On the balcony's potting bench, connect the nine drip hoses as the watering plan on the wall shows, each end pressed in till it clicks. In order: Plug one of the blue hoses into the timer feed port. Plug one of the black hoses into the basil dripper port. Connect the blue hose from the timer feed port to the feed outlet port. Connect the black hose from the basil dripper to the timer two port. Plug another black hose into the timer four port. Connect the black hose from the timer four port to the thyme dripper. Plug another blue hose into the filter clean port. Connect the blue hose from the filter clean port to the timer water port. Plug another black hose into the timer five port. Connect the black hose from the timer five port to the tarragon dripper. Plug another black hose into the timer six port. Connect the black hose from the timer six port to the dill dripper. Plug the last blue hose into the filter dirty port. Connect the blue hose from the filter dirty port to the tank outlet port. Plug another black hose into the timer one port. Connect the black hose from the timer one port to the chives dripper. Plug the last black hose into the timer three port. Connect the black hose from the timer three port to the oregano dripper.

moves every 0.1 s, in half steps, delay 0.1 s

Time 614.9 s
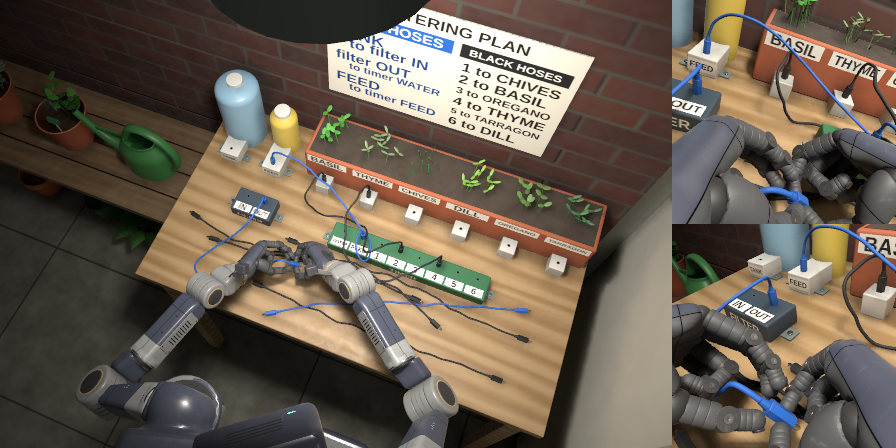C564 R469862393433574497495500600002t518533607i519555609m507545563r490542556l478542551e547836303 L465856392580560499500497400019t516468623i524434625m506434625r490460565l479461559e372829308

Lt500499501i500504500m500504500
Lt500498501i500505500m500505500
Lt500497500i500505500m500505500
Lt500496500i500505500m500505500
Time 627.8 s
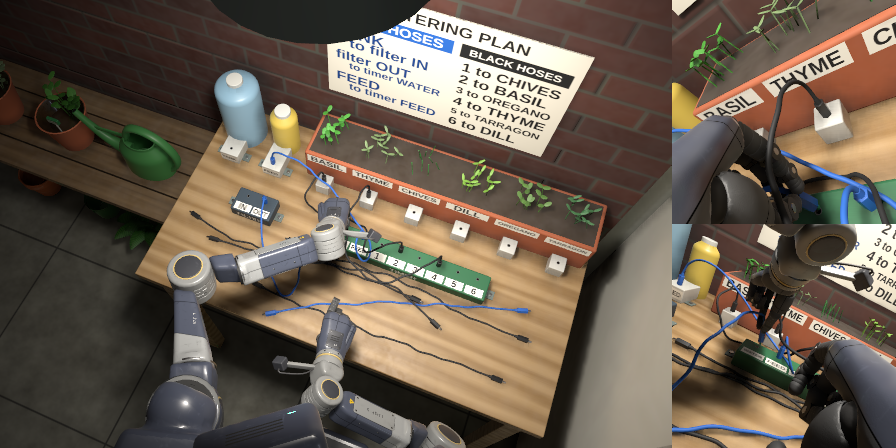C564 R491846352491587548534458584026t516518606i516575607m507544574r490540566l478539560e551850280 L500853419506599512495512401000t516459623i524447625m506448625r490459561l478460555e420800362

L490500500
L492500499
hold
hold
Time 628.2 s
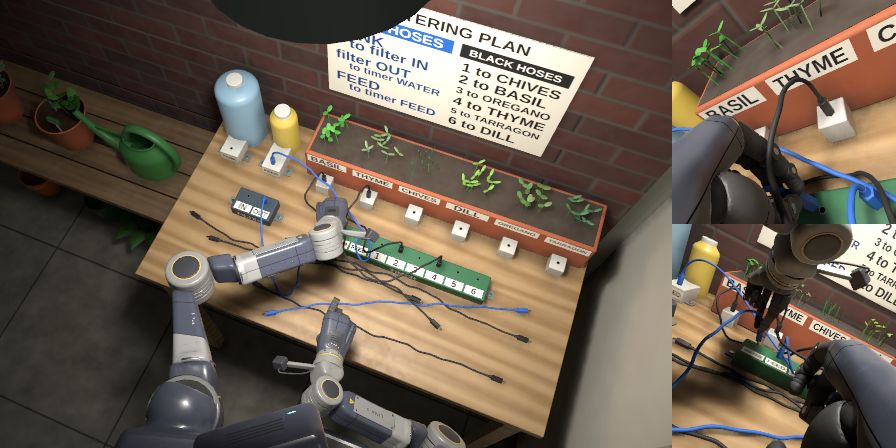C564 R491846352492587548534458584026t516518606i516575607m507544574r490540566l478539560e551850280 L499853419506599512495512401000t516459623i524447625m506448625r490459561l478460555e419800361

L500502498
L501504496
L503506496
L503508496
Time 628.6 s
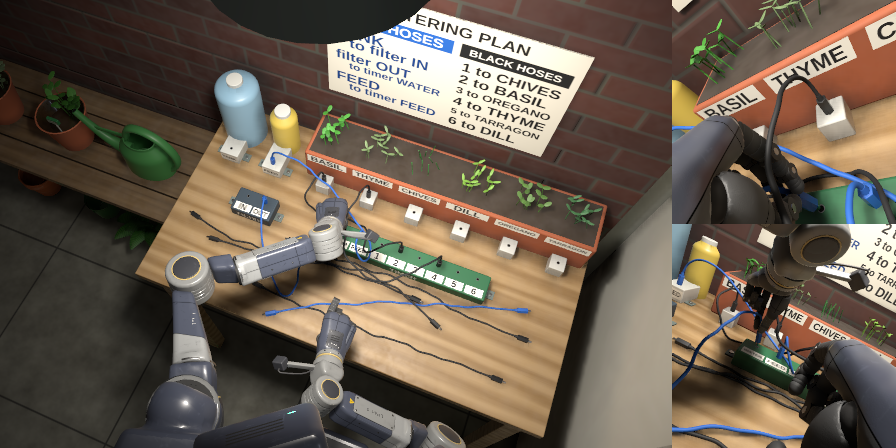C564 R491846352491587548534458584026t516518606i516575607m507544574r490540566l478539560e551850280 L499854419506599512495512401000t516459623i524447625m506448625r490459561l478460555e419801361

L501506496
hold
hold
hold
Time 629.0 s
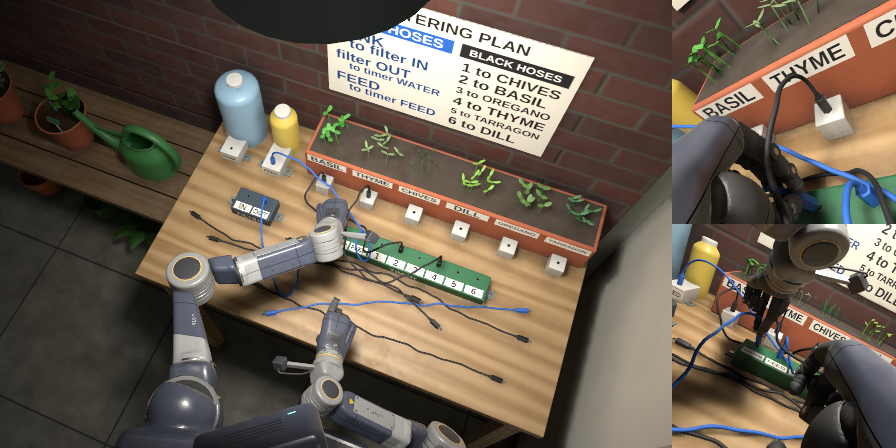C564 R491846352491587548534458584026t516518606i516575607m507544574r490540566l478539560e551850280 L499855419506599512496512401000t516459623i524447625m506448625r490459561l478460555e419801361

hold
L503502496
L503502494
L505502493
L505504493
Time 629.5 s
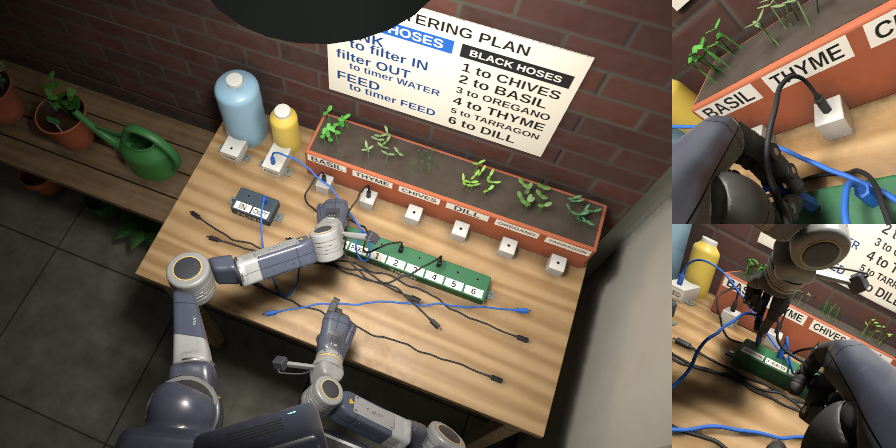C564 R491846352492587548534458584026t516518606i516575607m507544574r490540566l478539560e551850280 L499855419506599512496512401000t516459623i524447625m506448625r490459561l478459555e420801361

L505506493
L507506493
L507506493
L505506495
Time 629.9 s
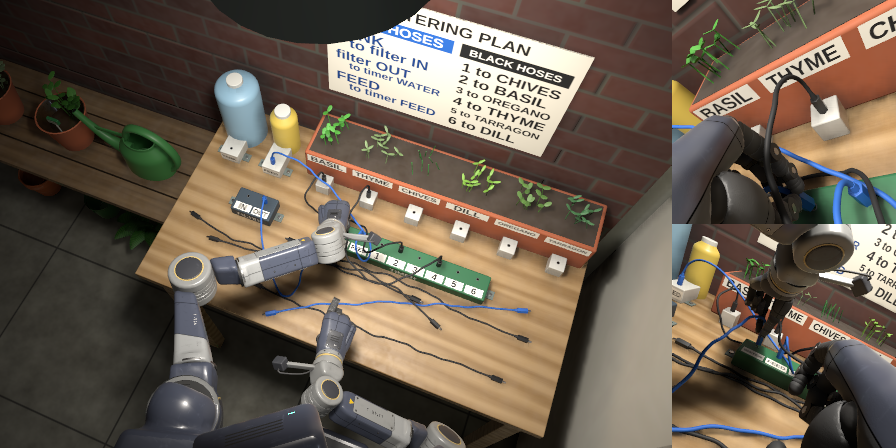C564 R491846352492587548534458584026t516518606i516575607m507544574r490540566l478539560e551850280 L500855418506599512496513401000t516459623i524447625m506448625r490459561l478460555e420802361

L503506494
hold
hold
hold
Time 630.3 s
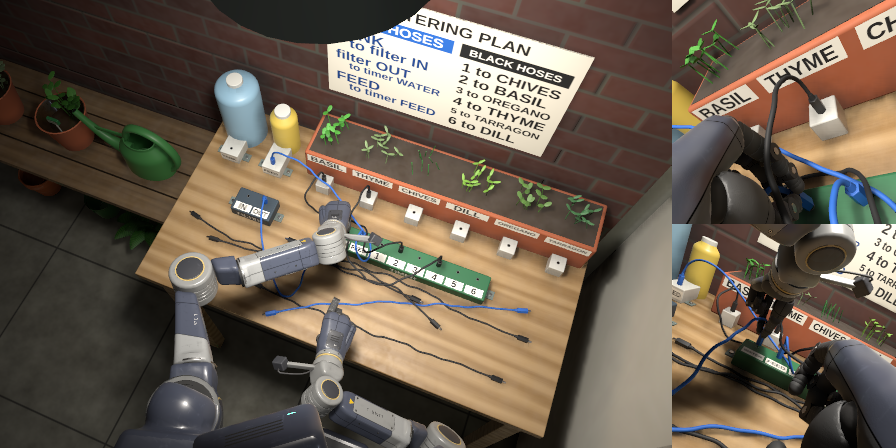C564 R491846352492587548534458584026t516518606i516575607m507544574r490540566l478539560e551850280 L501855418506599512496513401000t516459623i524447625m506448624r490459561l478460555e421802361

L501526496t500497499i499503499m500501499r500500499l500500499e504510499
L501544494m500502499r500499498l500500498e505516497
L499540494
L499532496r500499498
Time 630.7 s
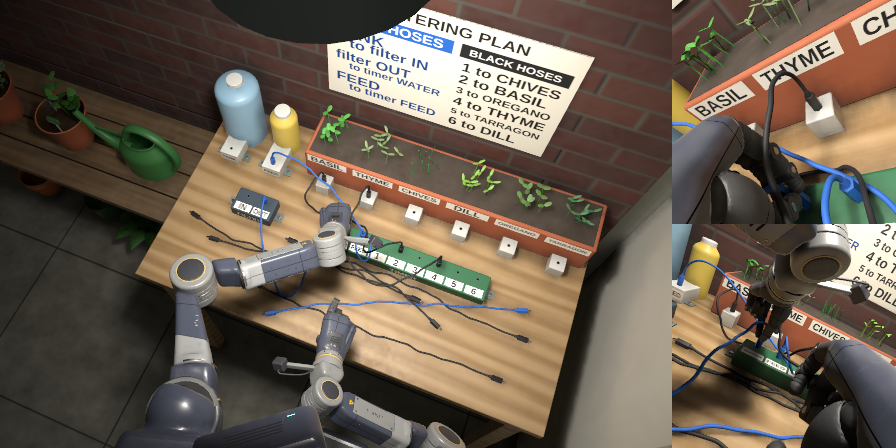C564 R491846352492587548534457584026t516518606i516575607m507544574r490540566l478539560e551850280 L501857417507599514495514401000t516459623i524447625m506449623r490458559l478459553e421803361

hold
hold
hold
hold
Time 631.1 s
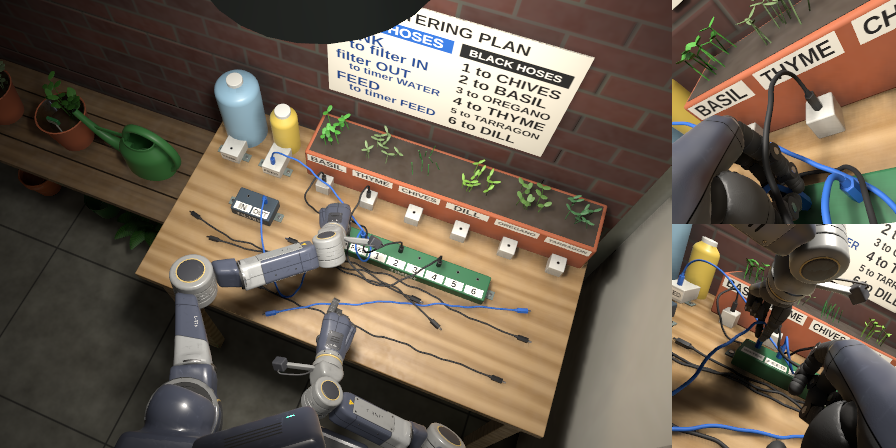C564 R491846352492587548534457584026t516518606i516575607m507544574r490540566l478539560e551850280 L501857417507599514495514401000t516459623i524447625m506449623r490458558l478460553e421803361

L498518498
L498506498t499499500m501500501
L498498498i499503499
L498492498t499499500r500500501
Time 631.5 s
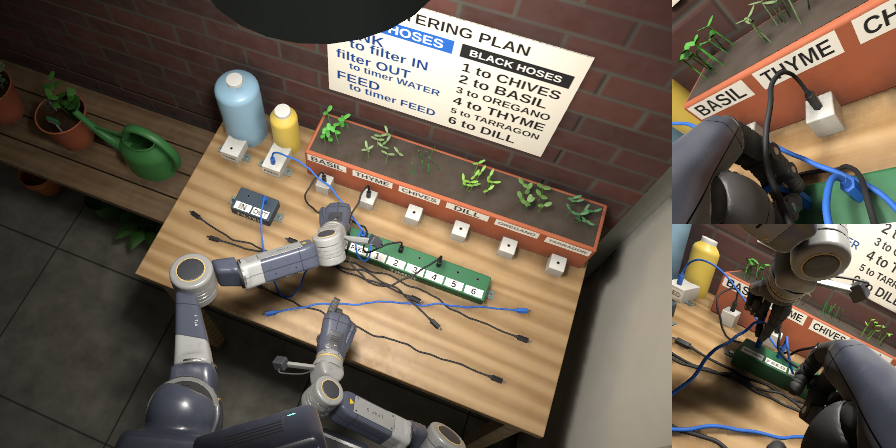C564 R491847353491587548534458584026t516518606i516575607m507544574r490540566l478539560e551850280 L501857417506599512495512401000t516459623i524447625m506450624r490458558l478460553e421803361

L500492498r500501501l501500501
Lt499499500m500499500
Lr500501501
Lr500500501l500500501
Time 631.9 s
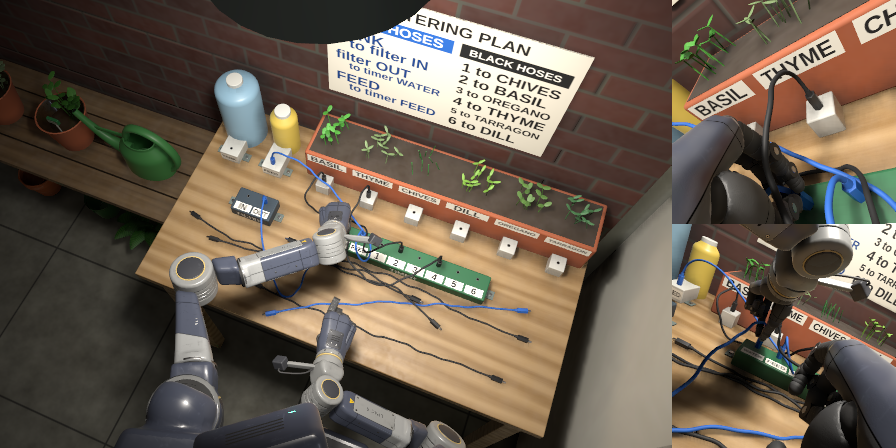C564 R491846352491587548534458584026t516518606i516575607m507544574r490540566l478539560e551850280 L501857417506599512495512401000t516460623i524446626m506449624r490459559l479460554e421802361

Rt500504500i500496500 Li499503499r500500501
Rt500505500i500495500 L498498498t499503500i499499500m500496501r500500502l500500502
Lt499509501i500493500m500489502r500501504
Ri500498500 L498500498t499513501i500488500m500485502r500501505
Li500489500m500486501r500501504l500500502
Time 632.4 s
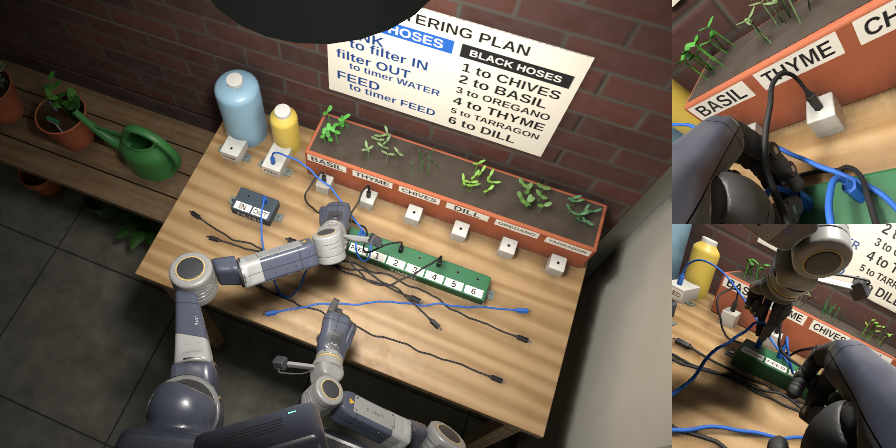C564 R491846352491587548534458584020t516523606i517571607m507544574r490540566l478539560e551850280 L501856417506599512495512401003t515463624i524444626m506446624r490459562l478460556e421802361

Rt500496500 Lm500493500r500500502
R500494498t500499500i500497500m500500498r500501498l501500498 L500496498r500500501
R500470498i500499500m500500501r500501500l501500500 L499470496l500500501
R500446498t500503499i500498499m500500499r500500499l500500499 L497442491e493470505
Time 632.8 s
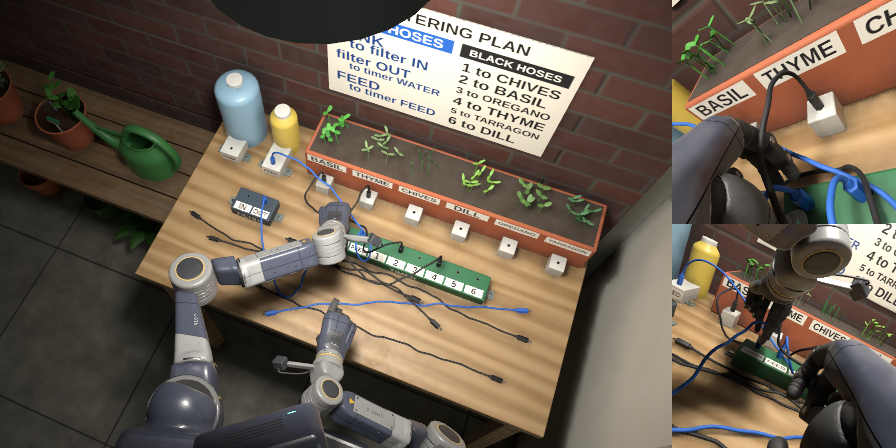C564 R491846352491587548534458584021t516521606i517570607m507544573r490540565l479540559e551850280 L501856418506599512495512401025t515473624i524433626m506433625r490460566l478460557e420802361

R500438498t501502500i500502500m500500501r500500501l500500501 L493424479e487458506
R500446498 L485418463498502498500e475464502
R501468496r500500501 L476426448492504487500l501501501e452478495
L469438439488504476500e428498483
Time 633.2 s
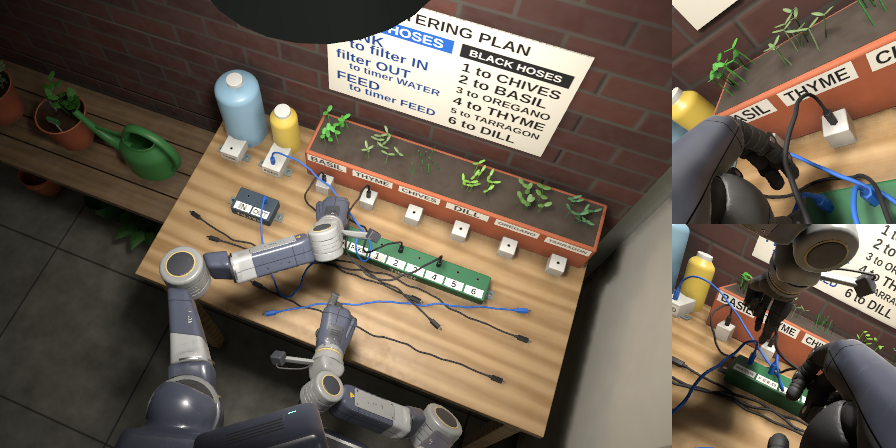C564 R491833353491587548534458584018t517524606i517570607m507544574r490540566l479540559e548845291 L498839412509599511495511401025t515473624i524433626m506433625r490460566l478460558e413794361

R498498498 L467454436486504470500e425512476
L469466439486506470500
L476476448486506474500l500500501
L483480463489504480500
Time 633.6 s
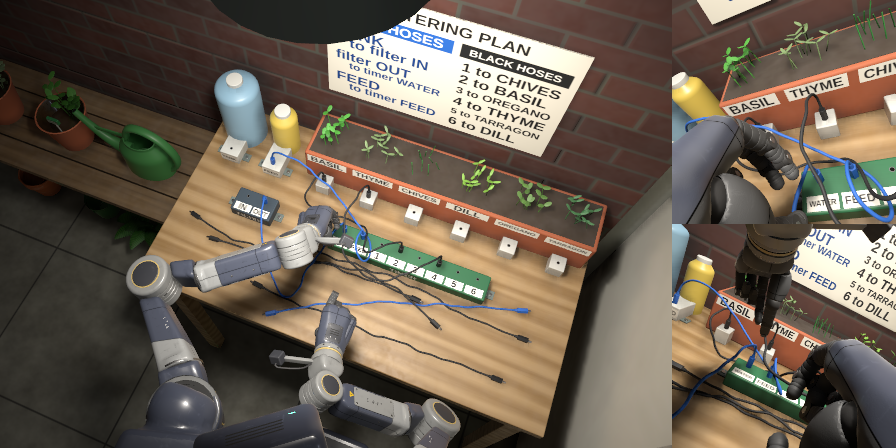C564 R491833352492587548534458584018t517524606i517570607m507544574r490540566l479540560e548845292 L492830398530595501493503400026t515473624i524433626m506433625r490460566l479461559e397798355

R502500498 L491490478494502489500
hold
hold
hold
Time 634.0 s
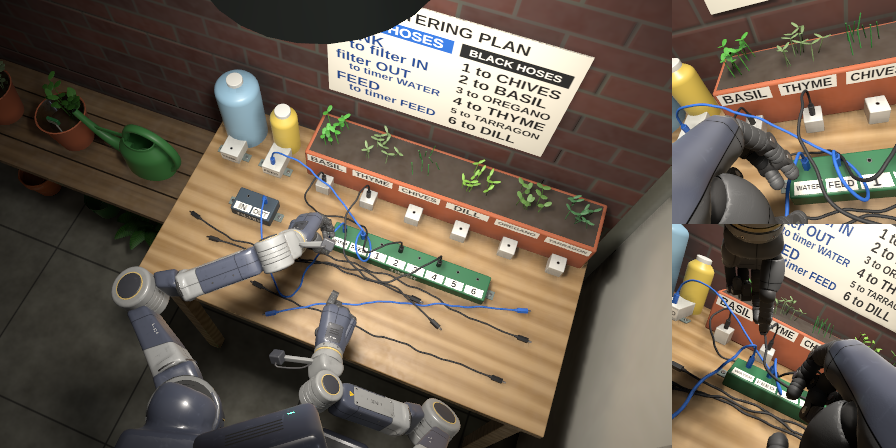C564 R491833353491587548534458584018t517524606i517570607m507544574r490540566l479540560e548845291 L491828394537593497491500400026t515473624i524433626m506433625r490460566l478461560e394800353

hold
hold
R531498493495502503500t500505500i500495500 L493502491501494506500t500505500i500496500m500496500
R567496488489504506500 L484506485500486512500t500506500i500494500m500494500
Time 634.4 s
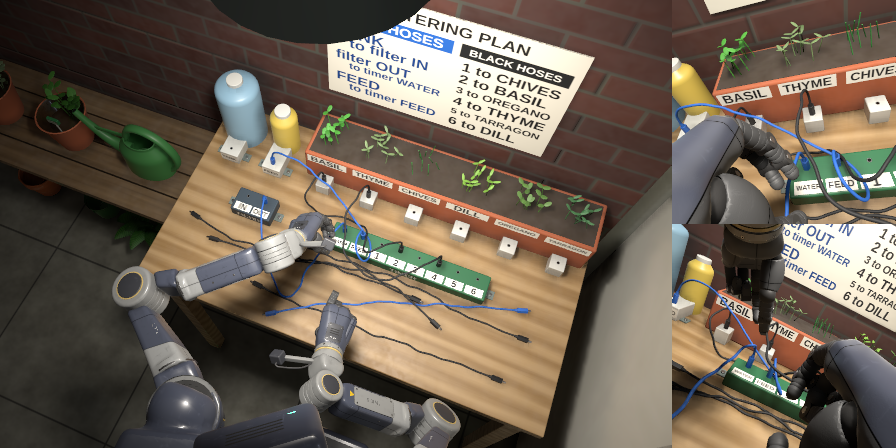C564 R491833353492587548534458584018t517524606i517570607m507544574r490540566l479540560e548845291 L491828395537593496491500400026t515473624i524433626m506433625r490460566l478461560e394800353

R590496483487506508500e538510449 L481510479498482516500
R600496483485506508500t500501499m500500499r500500499l500500499e539508445 L478512474497480518500
R604496483485508508500t500499500m500500501r500500501l500499500e534508449 L473512476499478520500
R602498483485508508500t500498500i500498500m499500500r499500500e529506456 L471512477499478520500
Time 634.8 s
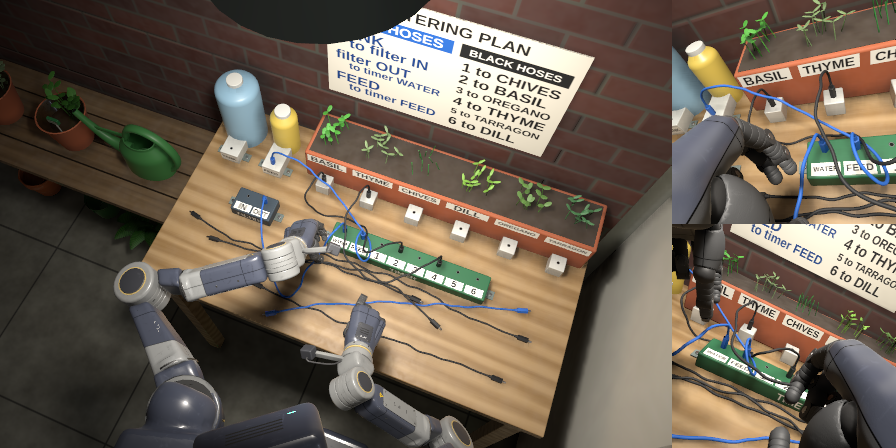C564 R509833350488591539540468586011t517529606i517566607m507544574r490540566l479540559e556848281 L486830391527596499504498400037t515479624i524427626m506427625r490460566l478461560e396796355

R602498483483506507500t500500499i500497500m500500498r500500498l500500498e528502462 L471512477497478520500
R603496485483506507500t500501500i500499500m499500500r500500499l501500500e527498468 L471512475497480522500
R603496485485508508500i500501500m500500501r500500501e529494472 L473514476497480522500
R602498483485508508500l500500501e530490476 L475520478499480520500e524474512
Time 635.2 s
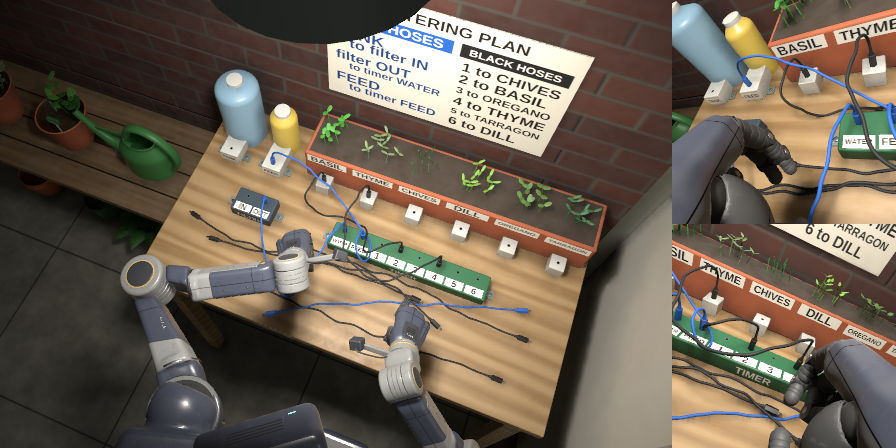C564 R534832346484595527546483587010t517528606i518564607m506543573r490540565l479539559e564848270 L478834385510600501523499403037t515479624i524427626m506427625r490460566l478461560e402792358

R602496483485508508500r500500501e531486482 L480540483500484514500e517476509
R597496485485508508500e532482487 L486556488498490510500e512500504
R581498486487506506500 L493556495e508518501
R560498489491504505500 L496544497500498500500
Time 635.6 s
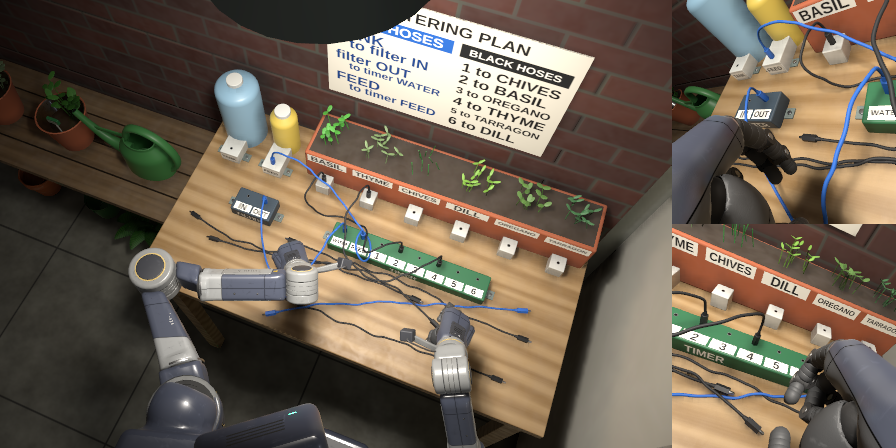C564 R554832343480596518552495586011t517529606i518565608m506543574r490540566l478539559e569846267 L474842383500600501533501406037t515479624i524427626m506427625r490460566l478461560e404790359

R531498493 L498522498
R509498497498502500500 L498506498500500500500
hold
hold
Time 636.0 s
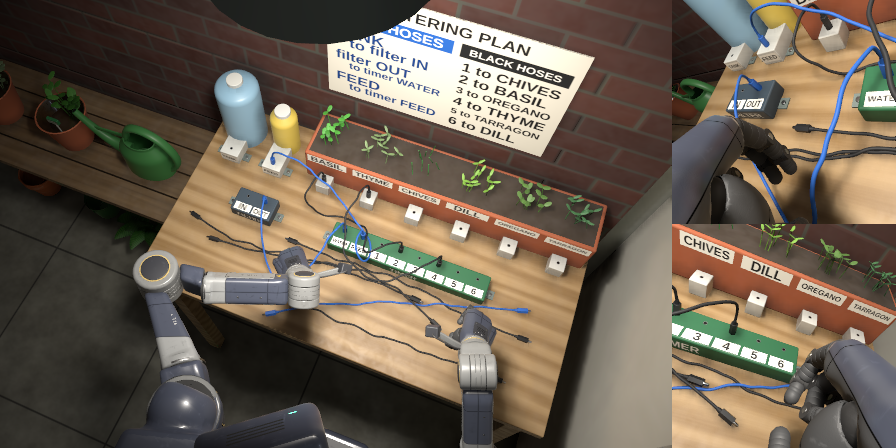C564 R563832342478596514553500585011t517529606i518565608m506543574r490540566l478539559e572844266 L474848382500600501534501406037t515479624i524427626m506427625r490460566l478461560e405793359

L500498498
hold
hold
R496498499
hold
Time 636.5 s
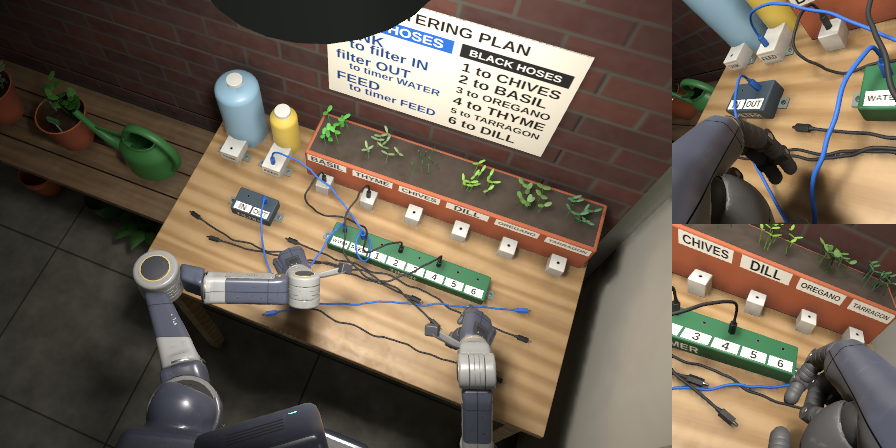C564 R562832342478597514554500584011t517529606i518565608m506543574r490540566l478539559e572844267 L474848382500600500534500406037t515479624i524427626m506427625r490460566l478461560e405793359

hold
hold
L498522500
L498544500
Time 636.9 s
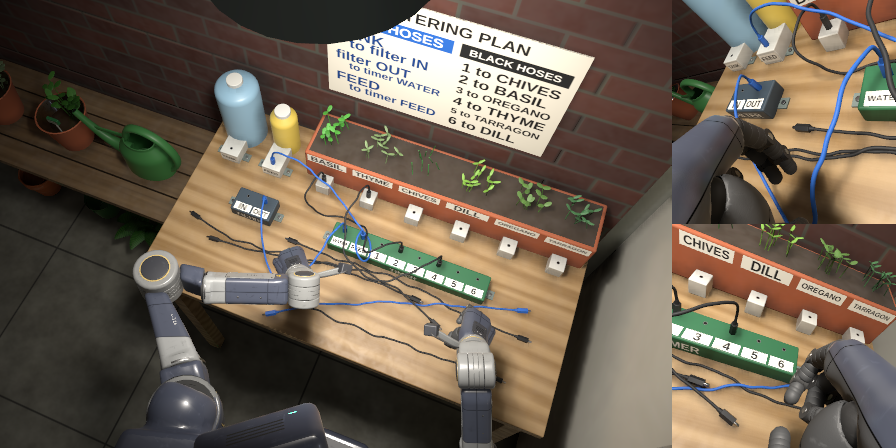C564 R562832342478597514554500584011t517529606i518565608m506543574r490540566l478539559e572844267 L474848382500600500534500406037t515479624i524427626m506427625r490460566l478461560e405793359

L500552500
L500552500e504520499
L500550498e504518499
L500544498e504518499
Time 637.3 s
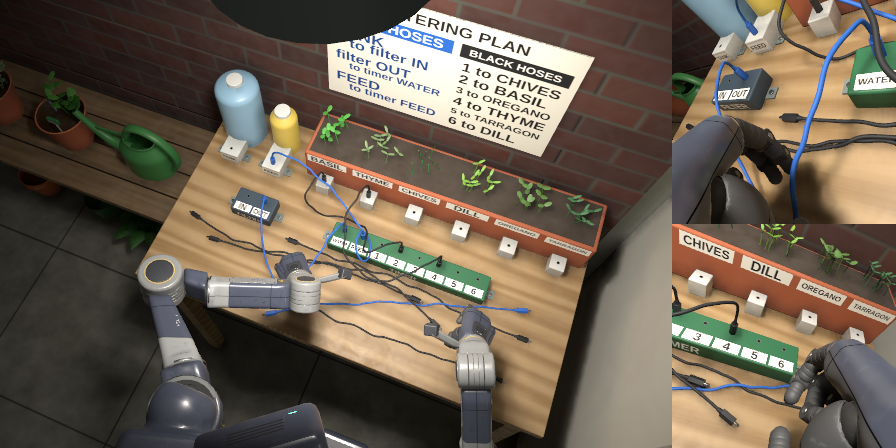C564 R562832342478597514554500584011t517529606i518565608m506543574r490540566l478539559e572844267 L474859383500600500534500406037t515479624i524427626m506427625r490460566l478461560e405798359

L500524498e502514498
L498506500e500508498
hold
hold
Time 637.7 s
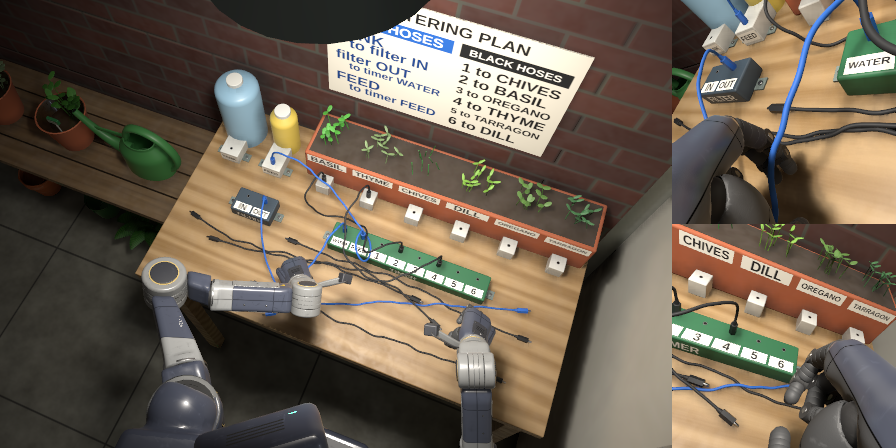C564 R562832342478597514554500584011t517529606i518565608m506543574r490540566l478539559e572844267 L474865383500600500534500406037t515479624i524427626m506427625r490460566l478461560e406801358

L500498498t500495500i500506500m500504500
Lt500494500i500507500m500505500
Li500507500m500505500
Lt500495500i500507500m500505500
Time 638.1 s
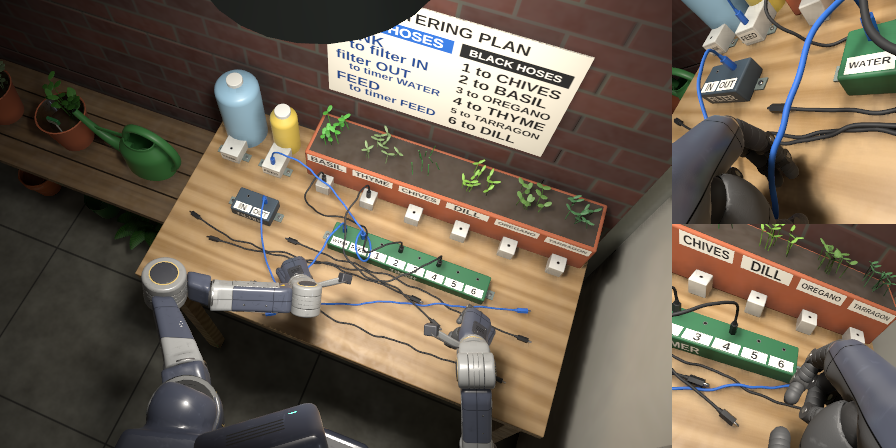C564 R562832342478597514554500584011t517529606i518565608m506543574r490540566l478539559e572844267 L474865383500600500534500406028t515474624i524432626m506431625r490460566l478461560e406801358

Lt500496500i500507500m500505500
Lt500496500i500507500m500505500
Lt500496500i499507500m500505500
Lt500495500m500505500
